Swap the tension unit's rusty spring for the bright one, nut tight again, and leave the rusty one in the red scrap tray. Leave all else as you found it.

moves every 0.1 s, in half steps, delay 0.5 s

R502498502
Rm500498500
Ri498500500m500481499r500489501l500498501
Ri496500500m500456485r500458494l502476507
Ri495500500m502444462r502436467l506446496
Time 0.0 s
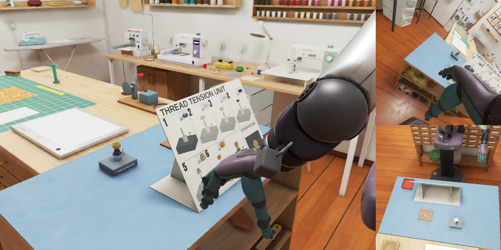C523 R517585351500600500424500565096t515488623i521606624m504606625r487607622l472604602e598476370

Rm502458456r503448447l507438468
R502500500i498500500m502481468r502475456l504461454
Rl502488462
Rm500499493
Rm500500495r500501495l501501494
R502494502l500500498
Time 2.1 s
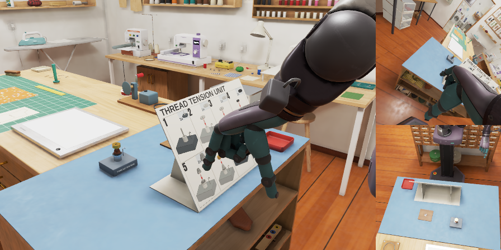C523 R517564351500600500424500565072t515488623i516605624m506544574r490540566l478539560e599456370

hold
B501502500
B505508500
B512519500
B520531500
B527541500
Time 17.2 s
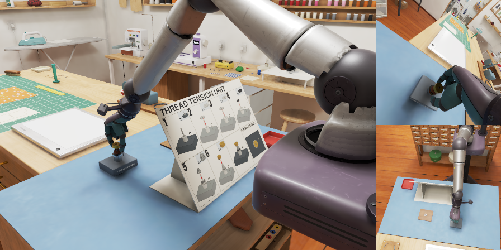C523 R439615476501600498436502577022t515521624i515573626m506544574r490540566l478539560e504497419

R500502492500634498500t500505500i500495500
R502502490500596498500t500499500i500494500
hold
Ri500494500
Rt501502500i500498500
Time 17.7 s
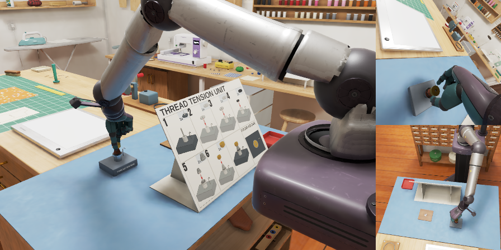C523 R438613478499600500518500598018t515523625i515569626m506544574r490540566l478539560e488508400

Rt501508499i501493498m500500499l501500499
Rt501514497i502487496m500500497r500500497l501501498
Rt502518495i503482493l501500497
R502502496498488500500m500500497r500500497l501500497
R502502498498450500500t501516496i502481494m500500497r500500497l501500497
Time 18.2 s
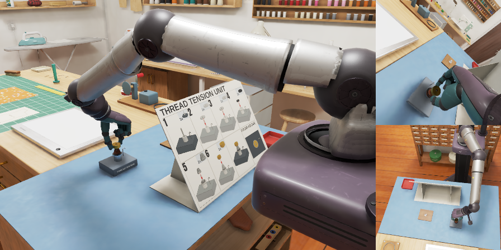C523 R438613477500600501556500583016t515523625i515565626m506544574r490540566l478539560e485519401

R502500498498408500500i502482494m500500497r500500497e516418488
R502500498500376500500m500500497r500500497l500500498
R502500496500360500500i503482494m500500497r500500497l500500498
R502500494500354500500
R504502494498358500500m500500497r500501498l500501498
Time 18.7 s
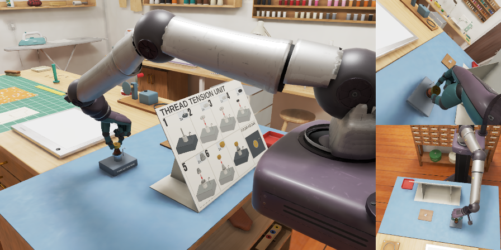C523 R438614477500600500551500586011t516528624i516564625m506544570r490540562l479539556e485518401

R504502494498370502500
R504504494498384502500m500500497r500501498
R504504494500394502500
R502502494500400504500m500501498r500501499l500501499e673552679
R502498496500404504500
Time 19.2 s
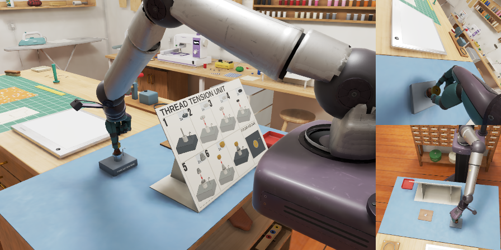C523 R438614477501600500467501594011t516528624i515563625m507544566r490540558l479539553e494500406

R502496500498406504500
R502494502498402504500t503512497r499501499l500501499
R502492504498396504500i504479493
R504494504498388504500t504514496i503481494r499502499
R504494504496376502500
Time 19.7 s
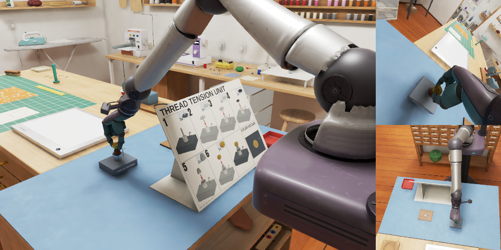C523 R438614476502600500413502549010t514530624i515565626m507545563r490541557l478541551e521501437

R506496502496380504500t501510497i501491497r500501500
R506496500496406504500t498502500i501500500r500499500
R506498498496444504500t496499500i500503500
R506498498498480502500t496497500i500505500
R504498498498520500500t498494500i499509500m500500502r500499502l500499501
